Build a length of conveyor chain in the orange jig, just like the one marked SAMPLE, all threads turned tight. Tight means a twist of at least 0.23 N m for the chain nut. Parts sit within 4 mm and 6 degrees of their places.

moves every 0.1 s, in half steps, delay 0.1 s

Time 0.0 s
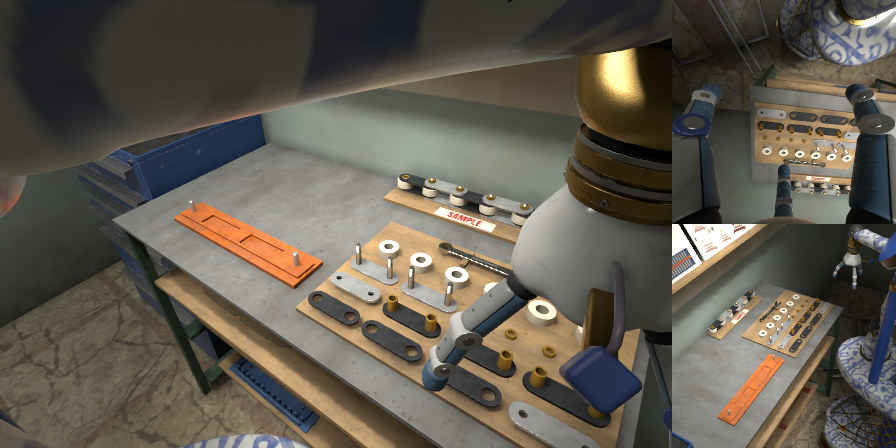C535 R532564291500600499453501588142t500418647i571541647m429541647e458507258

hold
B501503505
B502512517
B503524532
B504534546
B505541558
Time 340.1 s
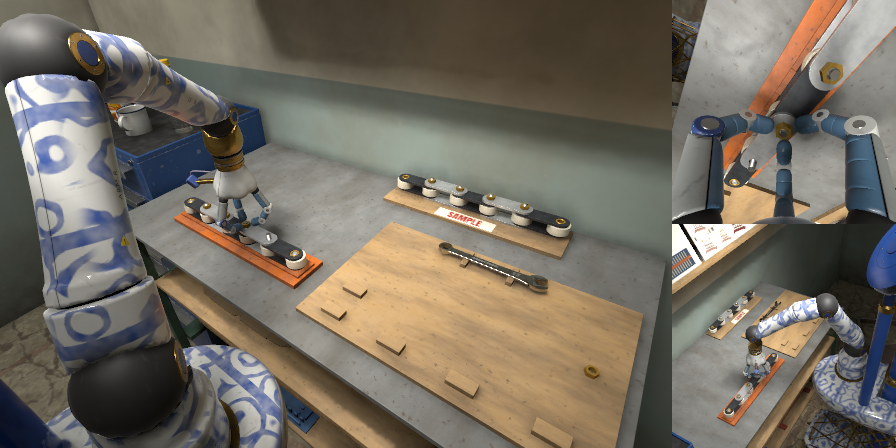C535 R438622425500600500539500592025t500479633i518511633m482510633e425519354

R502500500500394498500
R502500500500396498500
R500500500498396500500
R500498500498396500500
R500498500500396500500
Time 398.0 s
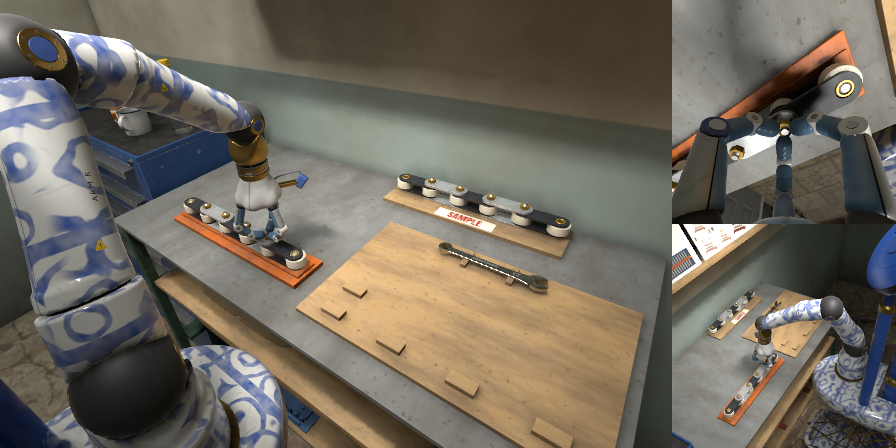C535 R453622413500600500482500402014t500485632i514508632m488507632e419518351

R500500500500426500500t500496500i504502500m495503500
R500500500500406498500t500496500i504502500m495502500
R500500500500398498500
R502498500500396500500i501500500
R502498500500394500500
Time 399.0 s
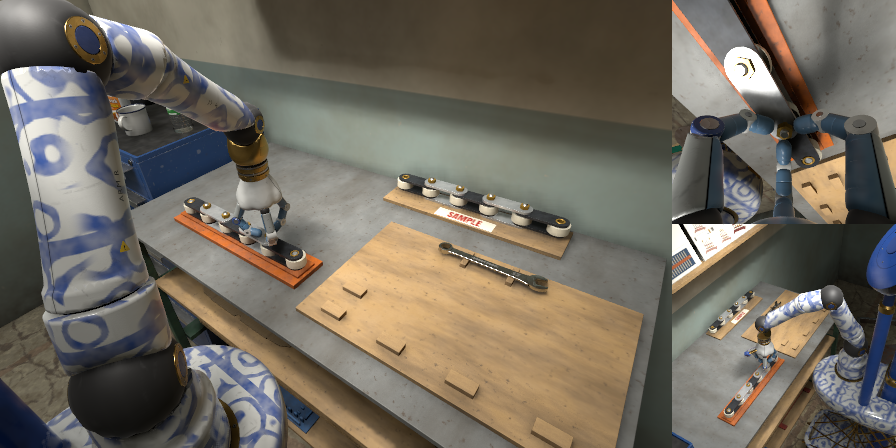C535 R453622413501600500600499506025t500480632i518510632m483510632e432514348

R502500498500394500500
R500500498498394500500
R500498500498396500500
R500498500500396500500
R500500500500396500500
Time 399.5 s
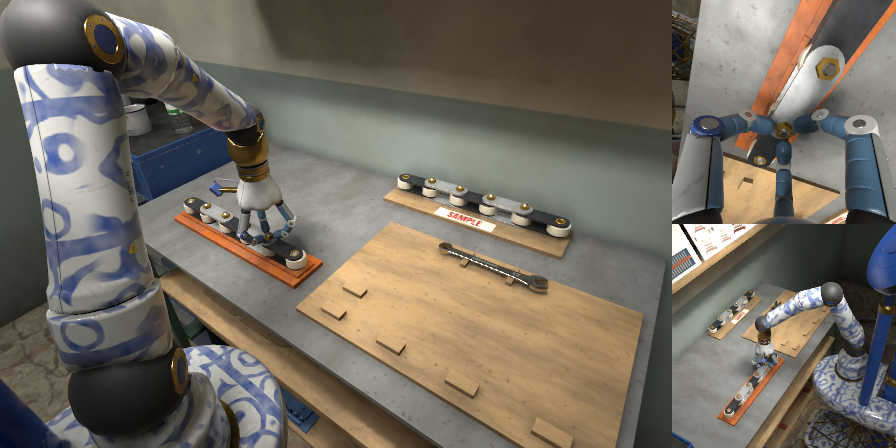C535 R453622413500600499557500582025t500480632i518510632m483510632e435514347

R500500500500396500500
R500500500500396500500
R500500500500396500500
R502500500500394498500
R500500500500394498500
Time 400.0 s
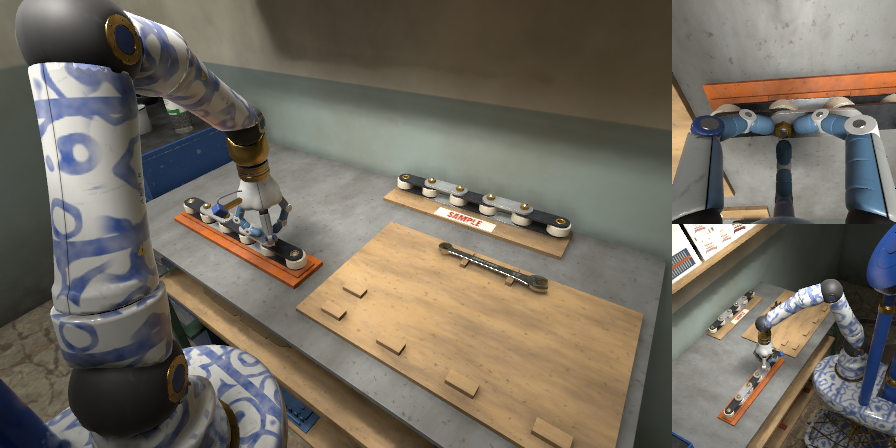C535 R453622413500600500452500588025t500480632i518510632m483510632e441513346

R500500498498396500500
R500500500498396500500
R500500500500396500500
R500500500500396500500e506500497
R500500500500394500500
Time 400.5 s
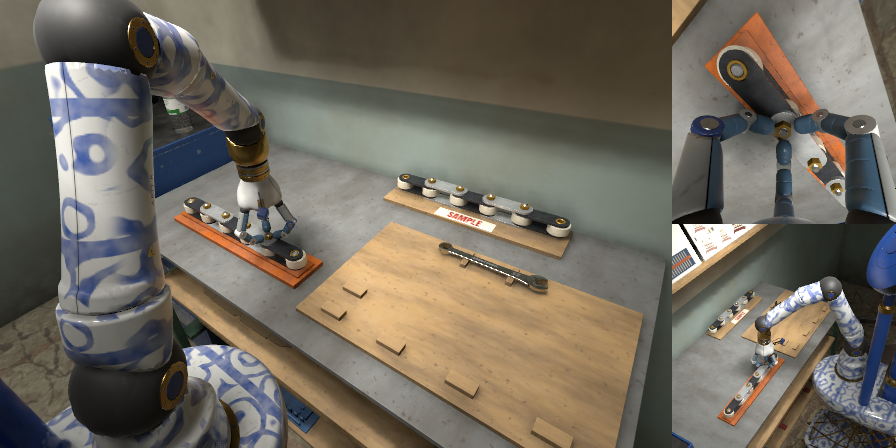C535 R453622413500600500400500506025t500480632i518510632m483510632e444514346

R500500500500394498500
R502500498500396498500
R500500498500396500500
R500500500498396500500
R500500500498402500500
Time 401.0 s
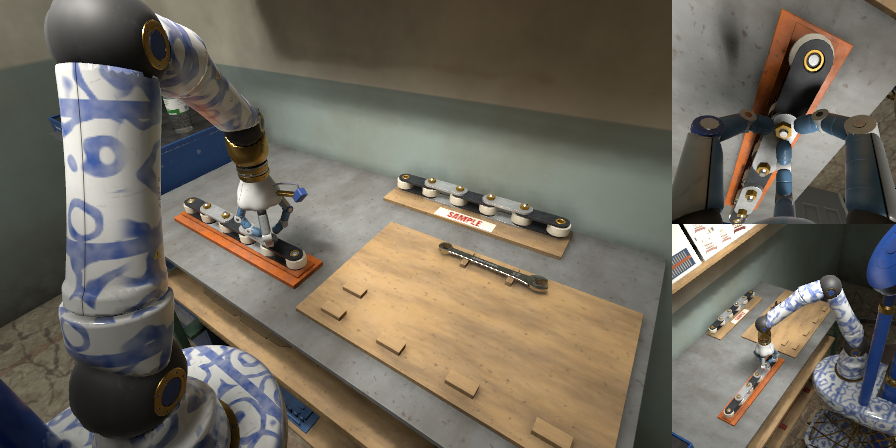C535 R453622413500600500442500419025t500480632i518510632m483510632e448514345

R502498500500440500500
R502498500500480500500
hold
hold
hold
